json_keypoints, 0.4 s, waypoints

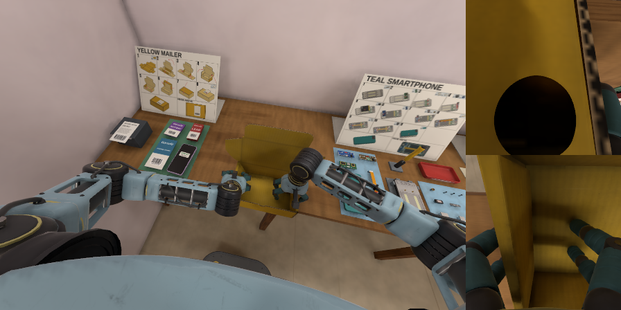R 409 -132 16, 0 -4 -100, -1 100 -4, 59, tips 18 -38 131, 19 37 131, -19 39 131, -19 -37 131. L 430 70 31, 68 2 -74, -3 100 0, 37, tips 18 19 131, 19 -34 131, -19 -23 131, -19 21 131. Base. Head 12 55. Camera 128 22 629, 56 11 -82, 21 -98 0
{"right": {"points": [408.6, -127.5, 135.5, 409.3, -171.5, 17.0, 408.7, -92.4, 14.1], "thumb": [18.4, -37.9, 130.8], "index": [18.6, 37.5, 131.0], "middle": [-18.6, 38.7, 131.1], "ring": [-18.6, -37.5, 130.7]}, "left": {"points": [349.1, 67.8, 119.7, 429.7, 98.4, 31.5, 431.1, 41.6, 31.5], "thumb": [18.1, 18.6, 130.8], "index": [18.6, -34.4, 130.9], "middle": [-18.6, -23.4, 130.8], "ring": [-18.6, 20.8, 131.1]}, "base": [0.0, 0.0, 0.000], "head": [0.209, 0.959]}

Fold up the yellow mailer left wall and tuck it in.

{"right": {"points": [406.9, -124.3, 126.2, 408.3, -180.0, 9.7, 408.4, -84.9, 3.2], "thumb": [18.4, -37.6, 130.8], "index": [18.6, 53.5, 131.0], "middle": [-18.6, 32.2, 131.1], "ring": [-18.6, -38.0, 130.8]}, "left": {"points": [348.1, 68.4, 116.3, 429.9, 96.3, 29.3, 431.3, 46.2, 29.1], "thumb": [18.1, 12.4, 130.8], "index": [18.6, -32.5, 130.5], "middle": [-18.6, -24.3, 130.9], "ring": [-18.6, 13.0, 131.1]}, "base": [0.1, -0.6, 0.000], "head": [0.203, 0.959]}
